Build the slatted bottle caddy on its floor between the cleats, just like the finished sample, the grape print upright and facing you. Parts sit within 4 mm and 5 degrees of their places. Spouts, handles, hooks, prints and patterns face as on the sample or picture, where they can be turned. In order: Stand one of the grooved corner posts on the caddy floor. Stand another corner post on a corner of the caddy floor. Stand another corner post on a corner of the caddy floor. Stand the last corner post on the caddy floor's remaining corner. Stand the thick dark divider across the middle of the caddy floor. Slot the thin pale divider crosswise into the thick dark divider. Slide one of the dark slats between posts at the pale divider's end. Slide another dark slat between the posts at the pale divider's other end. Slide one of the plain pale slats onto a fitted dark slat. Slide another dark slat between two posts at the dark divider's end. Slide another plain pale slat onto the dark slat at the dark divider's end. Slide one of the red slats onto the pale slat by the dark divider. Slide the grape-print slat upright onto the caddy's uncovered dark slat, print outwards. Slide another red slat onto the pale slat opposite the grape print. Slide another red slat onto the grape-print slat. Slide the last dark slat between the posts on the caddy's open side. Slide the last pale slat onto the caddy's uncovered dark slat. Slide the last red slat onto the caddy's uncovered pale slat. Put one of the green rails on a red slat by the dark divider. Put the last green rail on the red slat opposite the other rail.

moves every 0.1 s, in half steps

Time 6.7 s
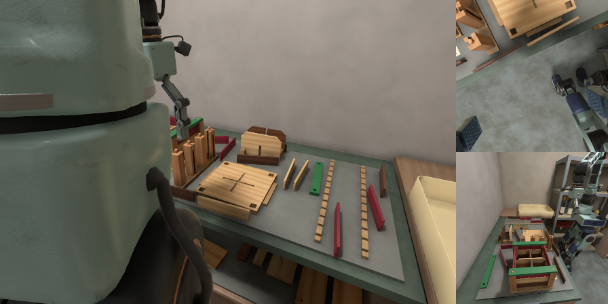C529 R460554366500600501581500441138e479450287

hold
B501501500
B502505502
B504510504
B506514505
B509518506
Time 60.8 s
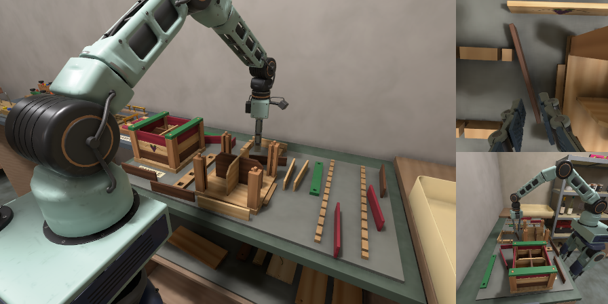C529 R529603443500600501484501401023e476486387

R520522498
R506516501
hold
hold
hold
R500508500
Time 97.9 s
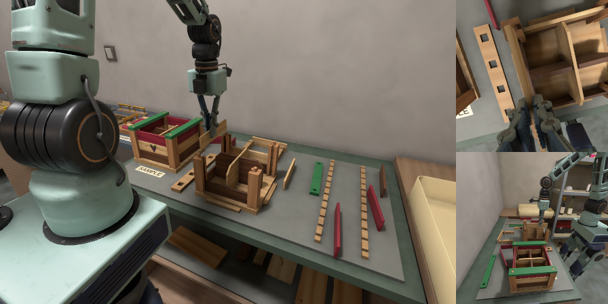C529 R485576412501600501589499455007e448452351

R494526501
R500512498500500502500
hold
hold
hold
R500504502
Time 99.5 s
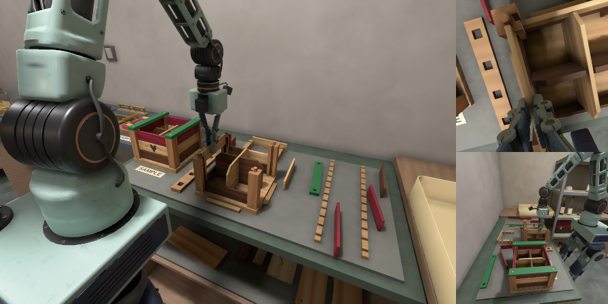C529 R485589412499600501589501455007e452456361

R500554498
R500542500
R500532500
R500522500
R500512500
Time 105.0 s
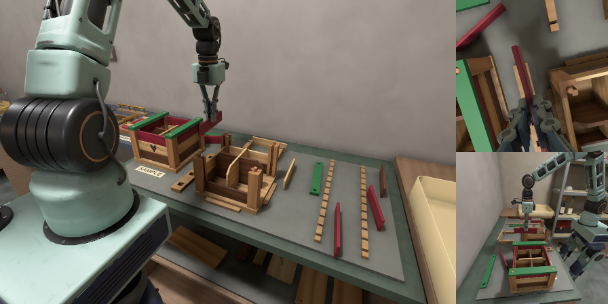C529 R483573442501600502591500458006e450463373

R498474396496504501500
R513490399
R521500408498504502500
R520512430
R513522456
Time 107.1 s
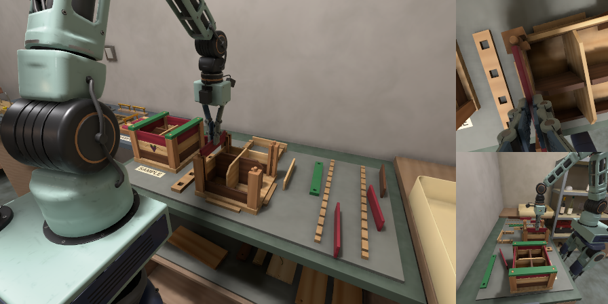C529 R487584417499600501590501456006e452456360

R500532500
R500524500
R500516500
R500508500
R500502500
hold
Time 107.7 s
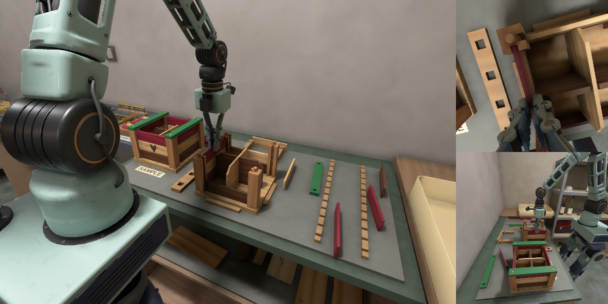C529 R487589417499600501590501455006e453458363

hold
R500502500500500500511
R500500500
R500492500
R502480500
R507462503
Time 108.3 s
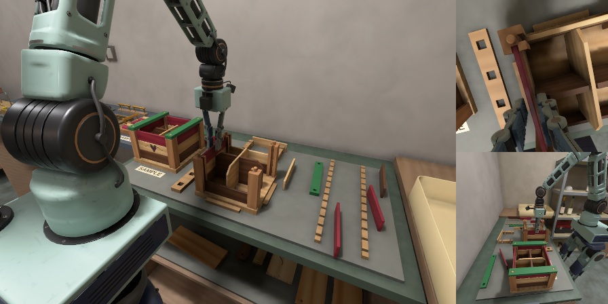C529 R487587417499600501590501455017e453457362

R516448509
R540450522
R562468534e515514523
R583486542
R595496543500500500506
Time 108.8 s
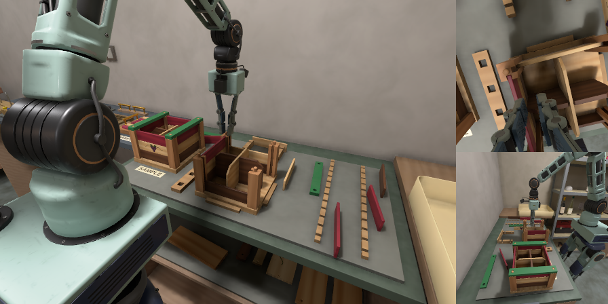C529 R500577424499600501590501455017e456459365

R602500535500498498500
R604502529
R604504517
R605512504
R605534492
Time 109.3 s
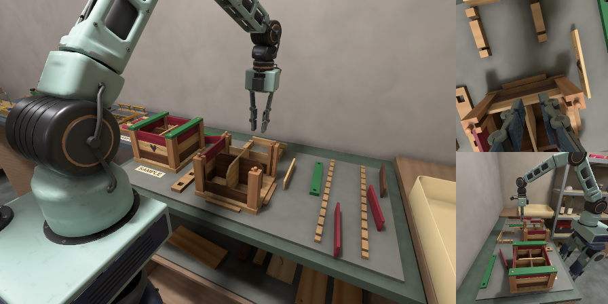C529 R528578430499600500590501456023e471471375

R607560483
R601584476502498498500
R591596474
R565588480
R542574485499500496500
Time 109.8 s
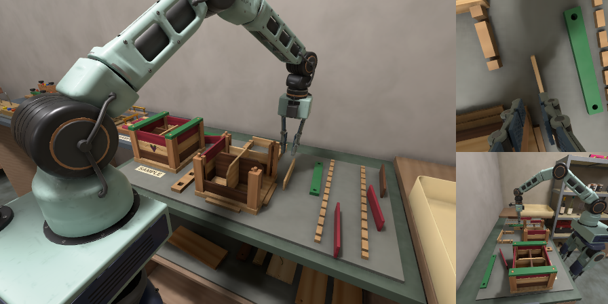C529 R554599424499600500590501457023e490488379

R519546494
R505522497
R502506500
hold
R498502500
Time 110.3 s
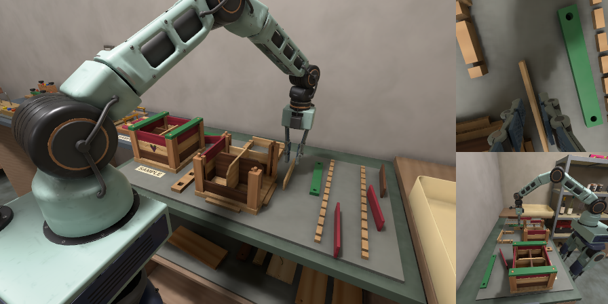C529 R556605423501600500590499457023e492492380

hold
hold
R500506500
R500516500
R500526500
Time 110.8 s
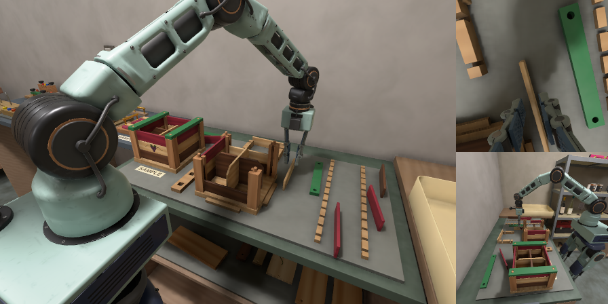C529 R556607423501600500590499457023e493493381

R500532500
R500530500
R500526500
R500518502
R500508502502500500484
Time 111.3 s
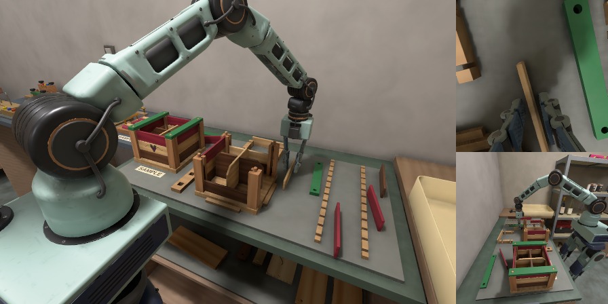C529 R556614423501600500590499457023e494497382

R500502500
hold
hold
hold
R500494500
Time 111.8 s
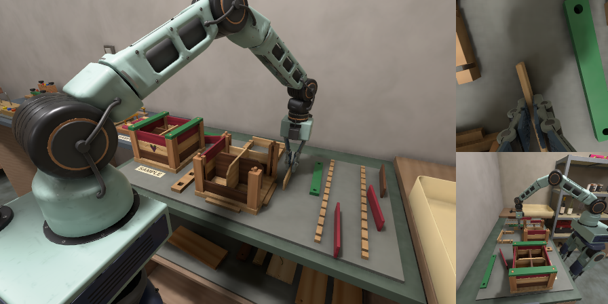C529 R556615423501600501590499457007e494497382

R500482500
R500454500
R500426500
R498400500e475454487
R495386497498496502500
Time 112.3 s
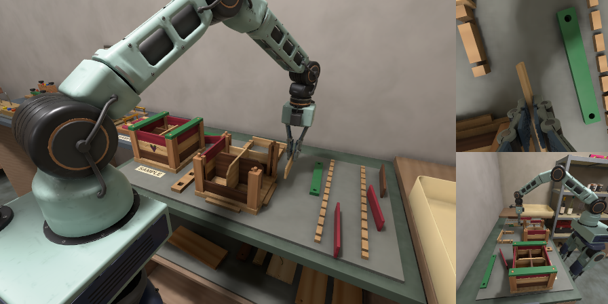C529 R556600423501600501590499457007e491489379

R479382490498486502500
R460388478500474500500
R433408465500454500500
R412434453498438500500
R399464448498430500500
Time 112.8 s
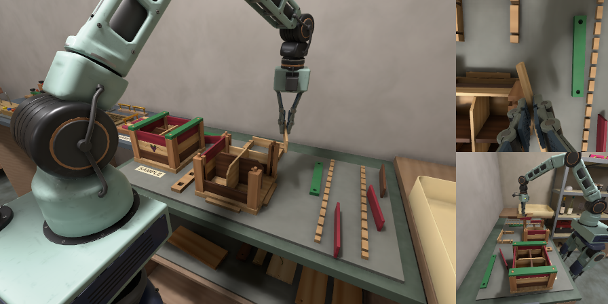C529 R542573416501600501599499489007e477468366

R394486445498428502500
R394498443498426502500
R394500443498426502500
R394500443498426500500
R394500445498426500500
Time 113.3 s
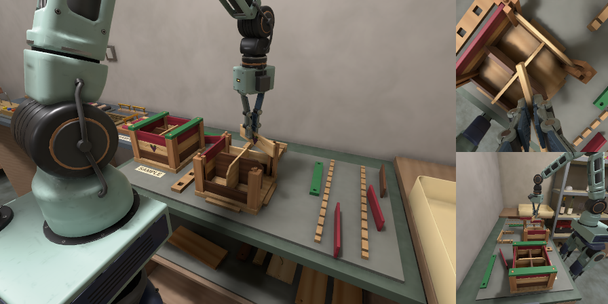C529 R514571401501600501583498555007e461453347

R399502448498430502500
R410504452498438502500
R433516465498454502500
R459528478498472502500
R482532492498486502500
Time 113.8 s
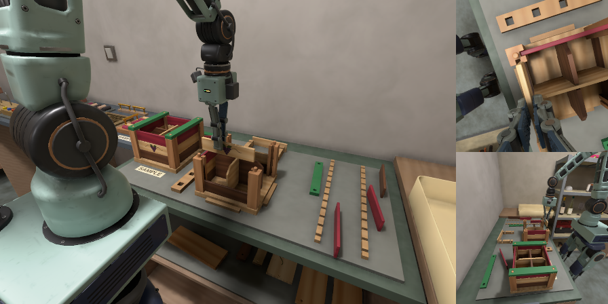C529 R492574390501600501546499589007e450448336

R495526497
R500516500
hold
hold
R500498500
hold
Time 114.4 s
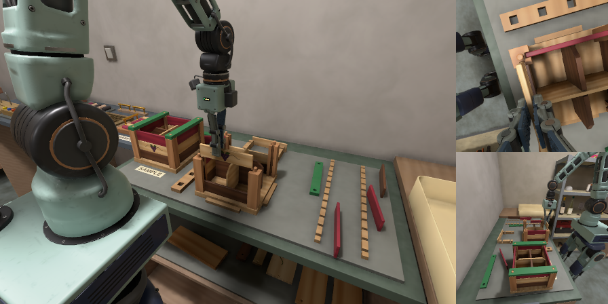C529 R492578389500600501545499589007e452449338

R500502500
R500506500
R500508500498500502500
R500508500
R502508502
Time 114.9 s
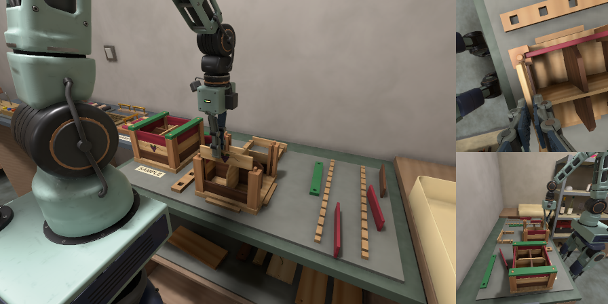C529 R492580389499600500545500589007e453449339

R500510500
R500516500
R500526500
R500540500
R500552500
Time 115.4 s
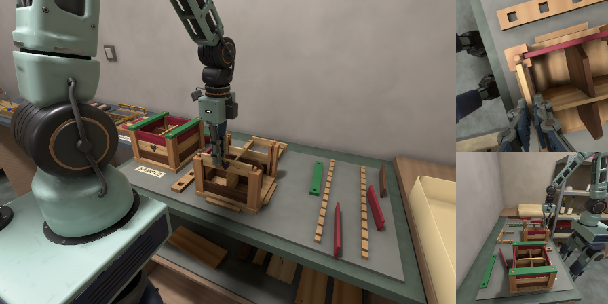C529 R492587390499600500545501589007e456451343

R500554500
R500552498
R500544500
R500534500
R500520500
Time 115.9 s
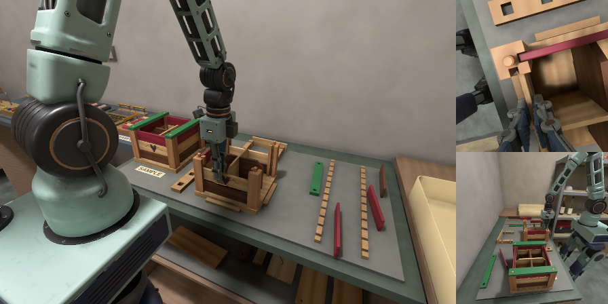C529 R492600389499600500545501589007e464455352

R500510498
R500504500
hold
hold
R500500500500500500510
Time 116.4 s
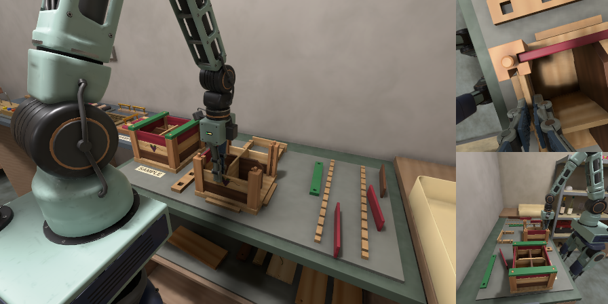C529 R492600390499600500545500589007e464456353

R500498500
R500492500
R500484500
R500462502
R501442506
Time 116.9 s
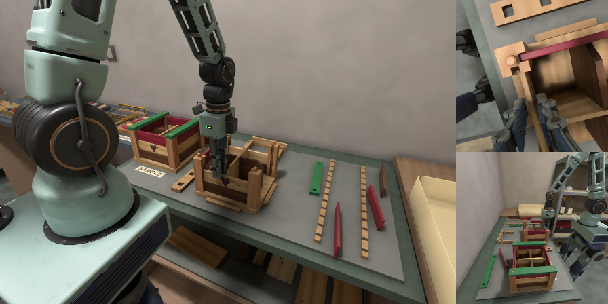C529 R492594390499600500545500589017e462454350

R502424520500498500500
R506420540500494500500
R510434567500490500500
R515454589500488500500
R516478601500488500500
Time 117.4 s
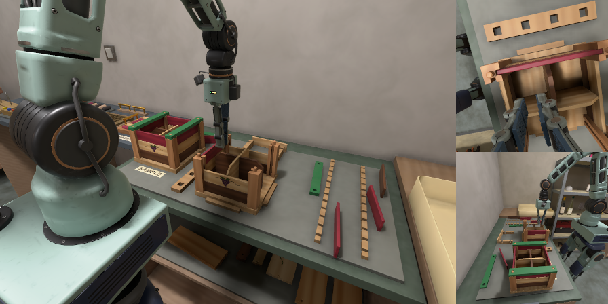C529 R495577406500600500538500592017e457452346

R512494606500488500506
R507500607500486500500e523534571
R503502610502486500500
R498502607502486500500
R494500606502486500500
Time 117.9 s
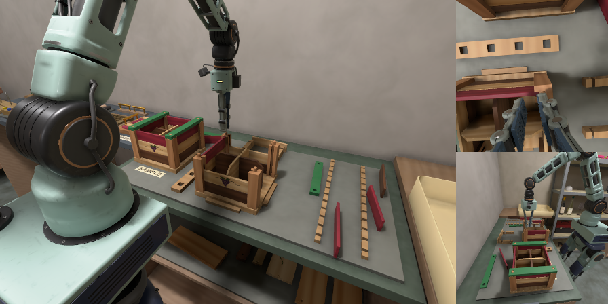C529 R496577435499600499526501597023e464461365

R489500603502486500500
R483502604502488500500
R477506603502488500500
R473514602502486500500
R468536601503486497500
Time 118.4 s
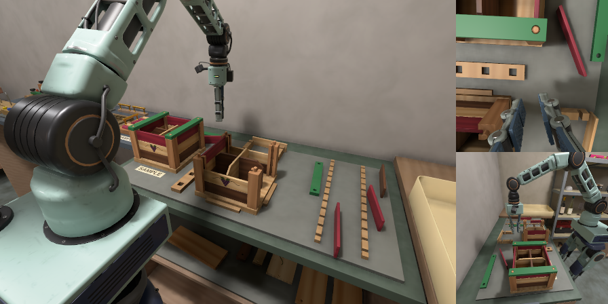C529 R490579463500600500514500599023e466476383

R465560602504486499500
R460582599502486500500
R461594594502488500500
R465588577502490500500
R474572559504492499500
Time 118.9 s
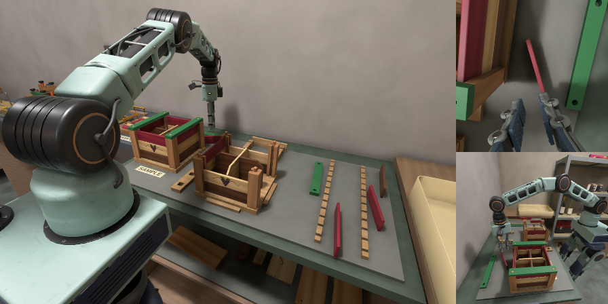C529 R480601487500600499502501600023e463505403

R487544534
R495522513502498500500
R499506506
R500502502
hold
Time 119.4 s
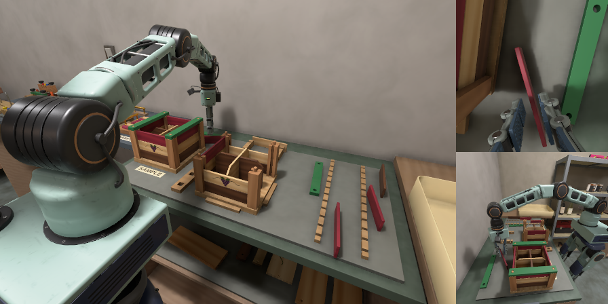C529 R479605490500600500501500600023e462514407

hold
hold
hold
R500506500
R502512500
R502522500
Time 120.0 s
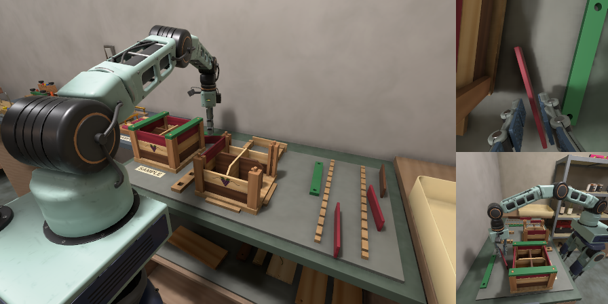C529 R479607490500600500501500600023e462514407

R500526500
R500524500
R500522500
R500514500
R500508500502500500485
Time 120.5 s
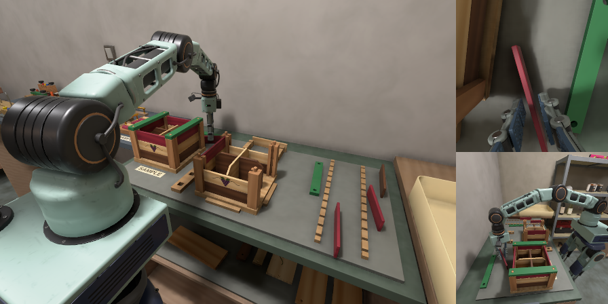C529 R479613490500600501501499600023e462517407

hold
hold
hold
R500500500500500500497
R500496500
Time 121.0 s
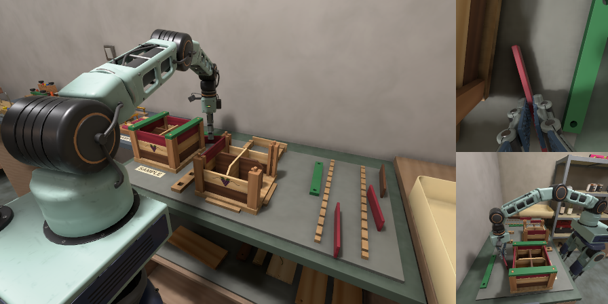C529 R479613490500600501501499600006e463516407

R500488500
R507466494500502500500
R518446488498504500500
R537422474500508500500
R556408457500512500500
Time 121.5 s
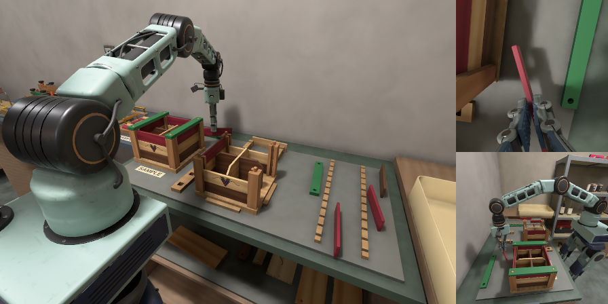C529 R485599486501600501506499600006e464508404

R572396444500514500500
R574400435498516500500
R573404431498518500500
R566414427498518500500e515430446
R560434420498516500500e509434445
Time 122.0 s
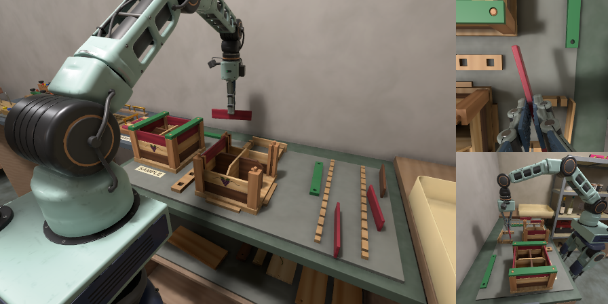C529 R504573467501600501521498598006e471485389

R552458417498516500500
R544480411498518500500
R537494406498518500500
R530498402498518500500
R524500403500518500500
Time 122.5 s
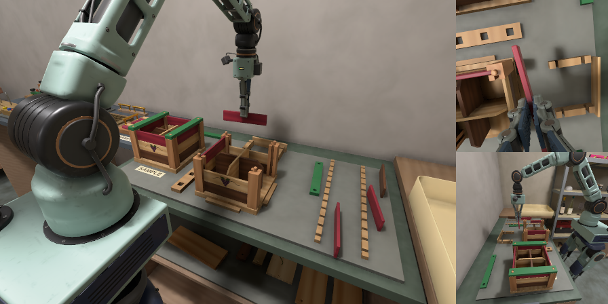C529 R515569442500600501537499593006e472470373

R518500412500514500500
R512504424498512500500
R507518447498508500500
R504530471498506500500
R502530489
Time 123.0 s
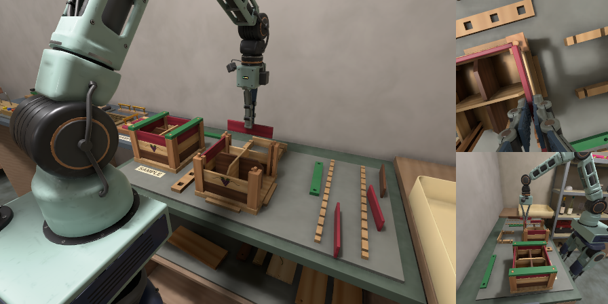C529 R517574427500600501545499589006e471463363

R502522498
hold
R500502500
hold
hold
R500504500
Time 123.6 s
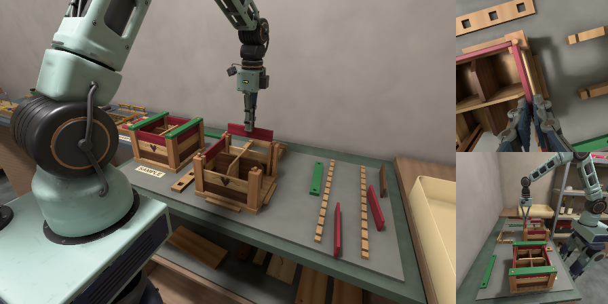C529 R517576427500600501545499589006e472464364

R500508500502500500500
R500510500
R500508500
R500508500
R500510500
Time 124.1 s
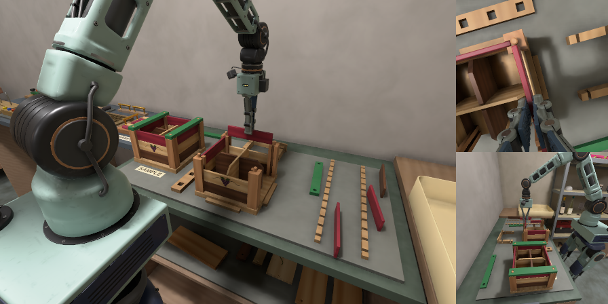C529 R517579427501600502545498589006e472464364

R500514500
R500518500
R500528500
R500536498
R500532500
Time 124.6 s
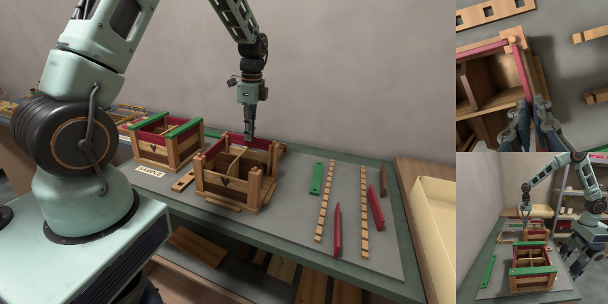C529 R517586427500600501545499589006e474466366

R500524500502498500500
R500516500
R500508500
hold
hold
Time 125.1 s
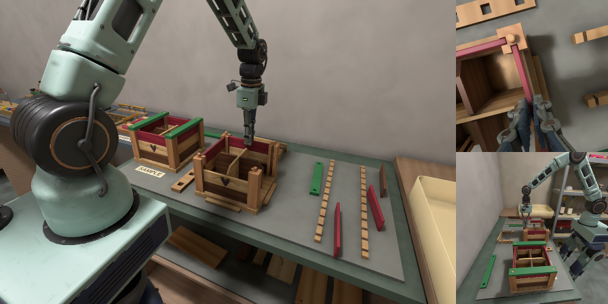C529 R517588427501600502544498590006e475467367

R500502500500500502511
R500498500
R500492500
R502480500500502500500
R507460496500504500500
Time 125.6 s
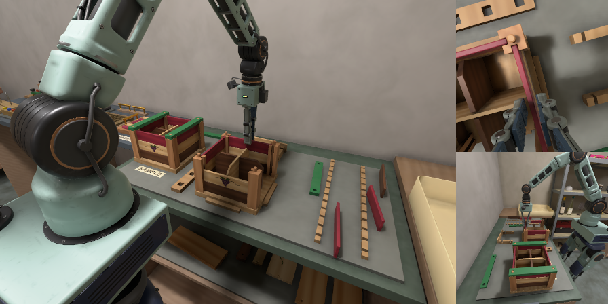C529 R517586427500600502545498589017e475467367

R516446490500508500500
R538450478500518500500
R560464465498528500500
R580482452498536502500
R591494448500540502500
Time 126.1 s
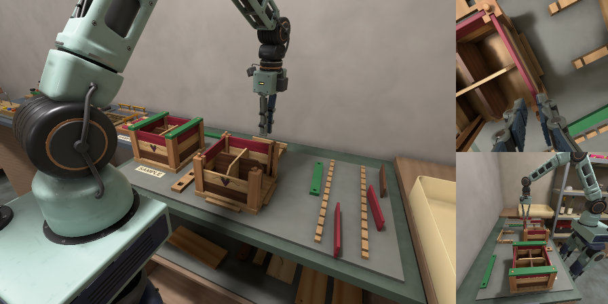C529 R532576418500600502565499576017e476465362

R597500445500544500500
R596502443500546500506
R596500443498546500500
R595500445498544500500
R595500445500544498500e541532501
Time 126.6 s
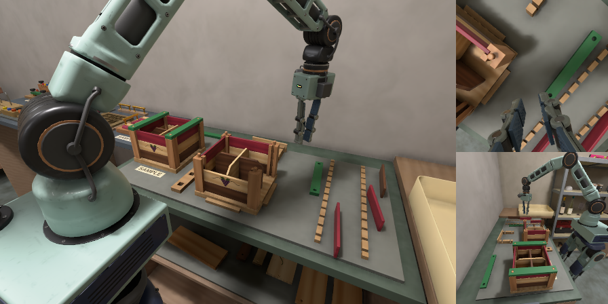C529 R559576402500600501591500542023e488471360

R596502443500544498500e543536501
R596504443500544498500
R597514445500544498500
R595536445500544500500
R595562445500544500500
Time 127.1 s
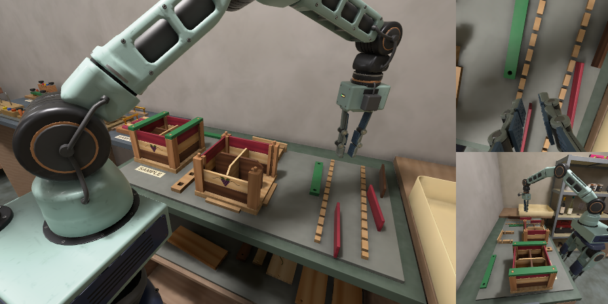C529 R585581387500600501600500501023e503485359

R595586445500542498500
R591598448500540498500
R574592455500534498500
R558578467500526498500
R533548483499516496500
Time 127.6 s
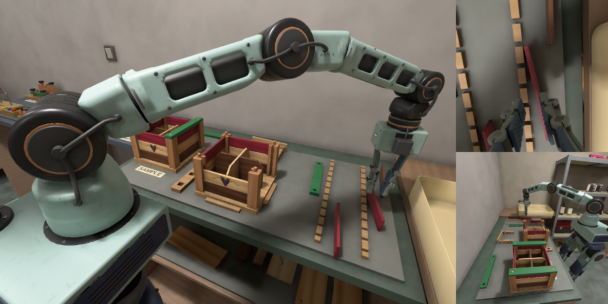C529 R605604374500600500595500470023e521514354

R515524493
R504506499502502498500
hold
R502500502500500500500
R500498502
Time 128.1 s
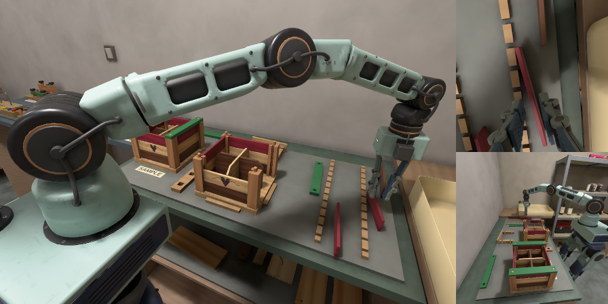C529 R606606374500600500595500468023e522517354

hold
R500500500
R500506500
R500512500
R500520500
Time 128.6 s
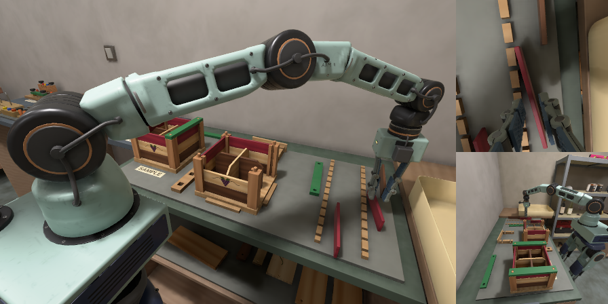C529 R606607374501600500595499468023e522518354

R500526500
R500526500
R500522500
R500514500
R500506500500500500484
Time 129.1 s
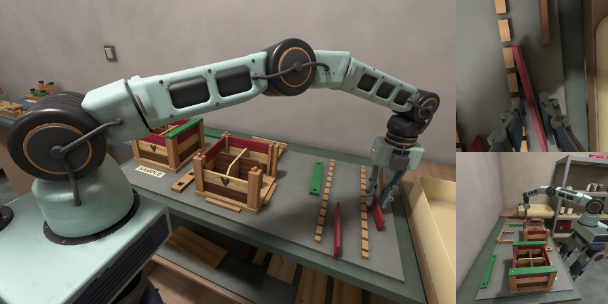C529 R606613374501600500595499468023e523521354

R500502500
hold
hold
hold
R500496500
R500486500
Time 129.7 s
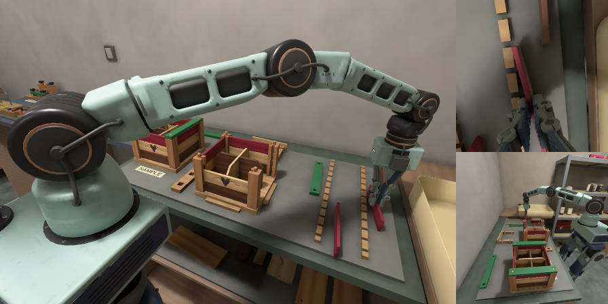C529 R606613374500600500595500468007e523521354

R498464500
R494440501500498498500
R482416504500492498500
R462402504500484500500
R436394508500476502500
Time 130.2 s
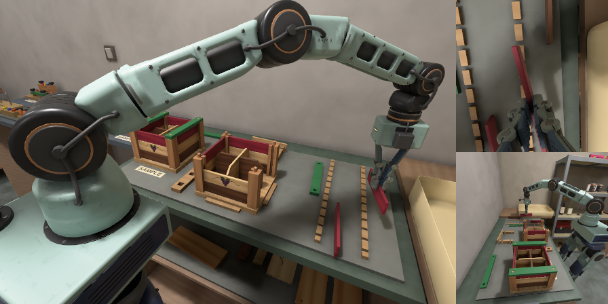C529 R602595375502600500597499474007e517504354

R412396511500468502500
R398404512498462500500e413376504
R392418513498460502500
R392446513498460502500
R394470510498460502500
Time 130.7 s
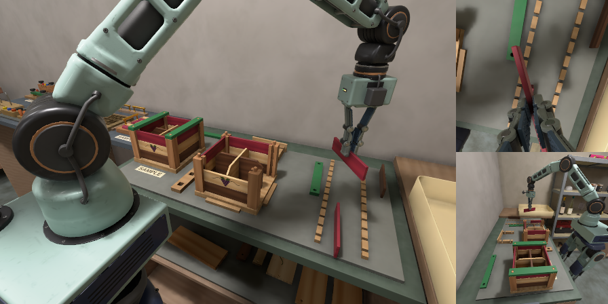C529 R575572378502600500600498508007e495473353

R392488511498460502500
R394496512498460502500
R392500513500458502500
R394500512500460502500
R394500512498460502500
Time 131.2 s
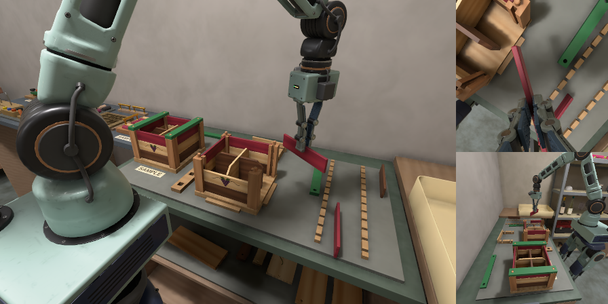C529 R546571381502600501589498545007e475458347

R394500512498460502500
R394500512498460502500
R394500510500460502500
R394500510500460502500
R396500510498462502500
